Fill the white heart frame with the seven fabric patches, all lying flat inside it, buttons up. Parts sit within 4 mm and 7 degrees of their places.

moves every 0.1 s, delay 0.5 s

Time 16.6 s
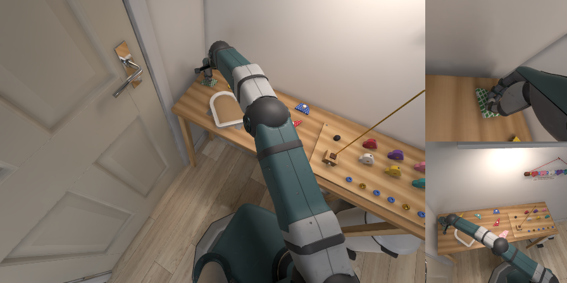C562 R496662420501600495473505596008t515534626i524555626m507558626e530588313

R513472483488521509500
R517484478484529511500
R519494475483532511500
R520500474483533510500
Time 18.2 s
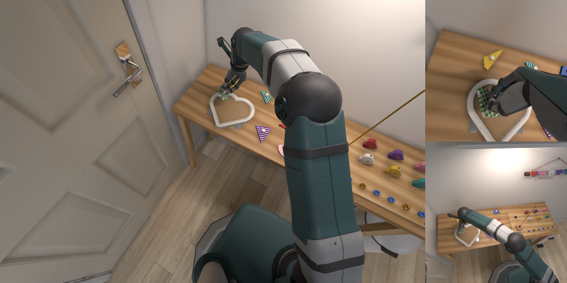C562 R515649388443580483574559532007t515535625i524556625m506558626e539560302

hold
R500501500
hold
R500501500500500500500t500505499i500499500m500498500
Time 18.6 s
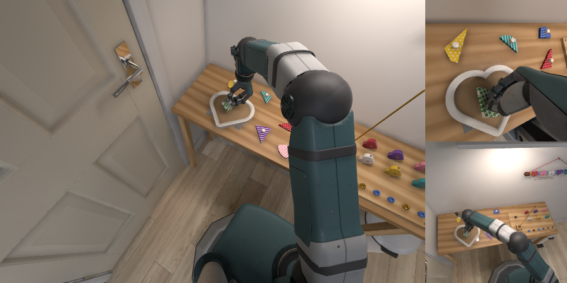C562 R519657381441580492580559500007t515535625i524556625m506558626e540560302

R500501500t500502499i500500501m500499500
Rt500499500i500501500m500501500
Rt500497500i500504500m500504500
Rt500496500i500506500m500506500
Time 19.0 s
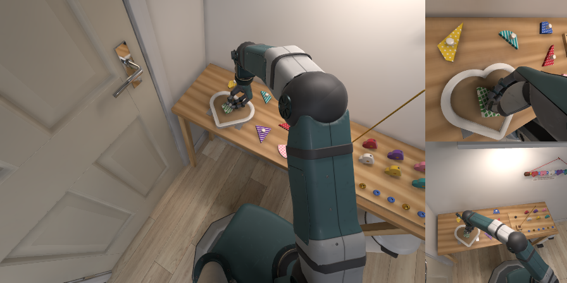C562 R519659381441580492581559499007t515534625i524555625m506557625e540561302

Rt500491499i500511500m500510500
R500498500501499500500t500494499i500511500m500507500
R499490500503493501500t500497499i500507500
R499482500506485502500
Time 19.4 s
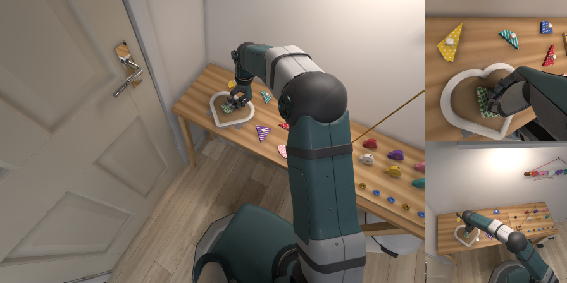C562 R519659381441580492581559498010t515532626i524556625m506558626e540561302

R499484501511474502500
R498492501515465501500t500501500
R497498501517460499500
R496499500518460497500
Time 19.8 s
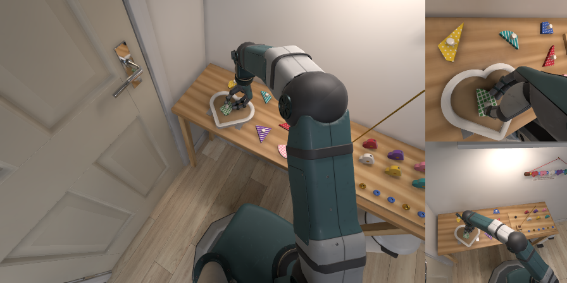C562 R519657381441580492580560502027t515525625i524568625m506567626e540560301

R496499500518461495500
R496498499518461492500
R495499499518461490500
R495498498519462488500
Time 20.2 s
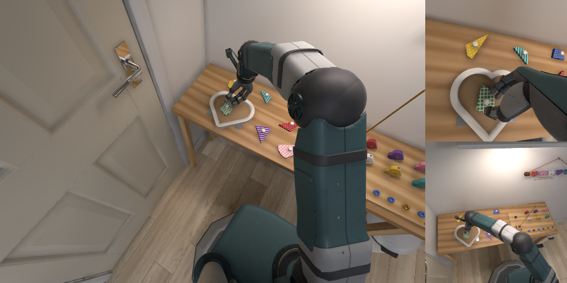C562 R518653381446582481568556548027t515526624i524568625m506568626e541553297

R494499497519463487500i500499500
R494499496519465485500
R495502497517471486500
R496505497513478489500
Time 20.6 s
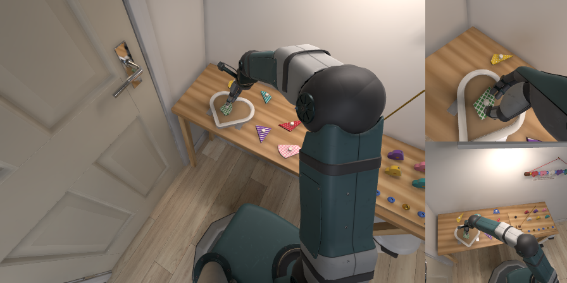C562 R518653381467592478533533589026t515526624i524568625m506568626e541548292

R498504498507488493500
hold
R500500500
R500500500500500500500
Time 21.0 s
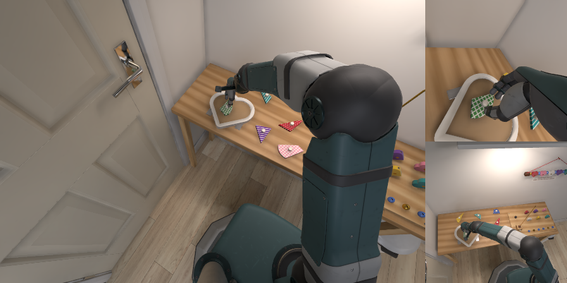C562 R517653380494600494490505599026t515526624i524567625m506568626e541545288

hold
R500500500
R499501500t500505500i500495500m500494500
R497506500
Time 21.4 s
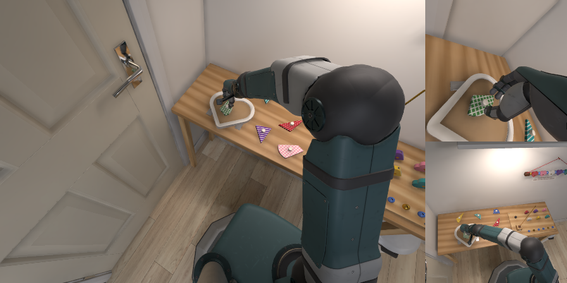C562 R516655380500600500479500598026t515526624i524567625m506568626e540544287

R496511499t500505500i500495500m500494500
R497513499t500504500i500495500m500494500
R499513499500500500500t500504500i500495500m500494500
R500508500t500504500i500495500m500494500
Rt500505500i500495500m500494499
Rt500499500i500495500m500500499
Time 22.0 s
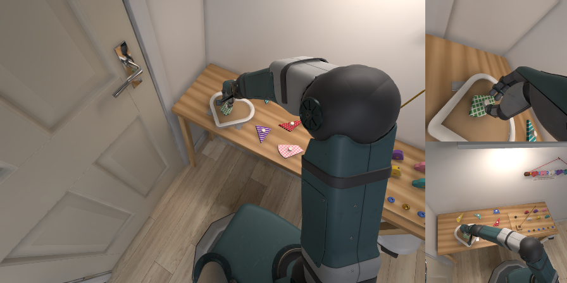C562 R515657380500600500479500598016t515531624i524562625m506562626e540545288

Rt500502499i500497500m500498499
Rt500506498i499498499m500496498
R501498499i499499499
R505485499
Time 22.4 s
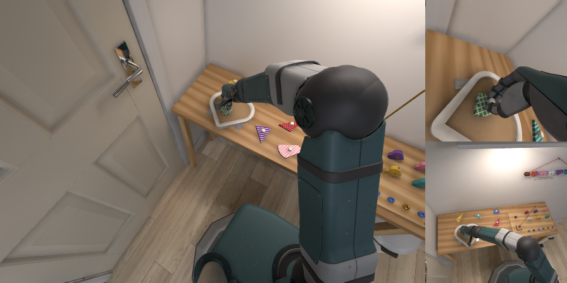C562 R515660380500600500478500598008t515533625i524557626m506556626e539547290

R511472498500500499500m500497499
R528473495501501498500
R542486493501503496500
R540504494
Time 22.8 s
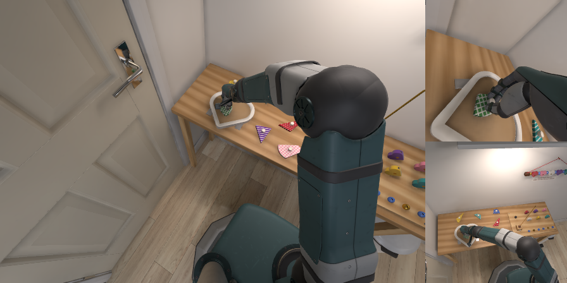C562 R515660380500600500478500598007t515533625i524556626m506556626e539547290

R528516495500502497500
R514515497
hold
R502500500
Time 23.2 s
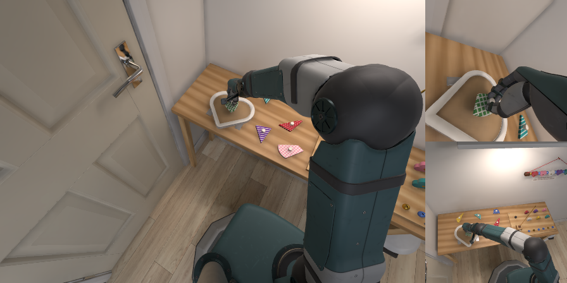C562 R525651378503600501480500598007t515534624i524556626m506556626e544541284

hold
hold
R500500500
R500502500
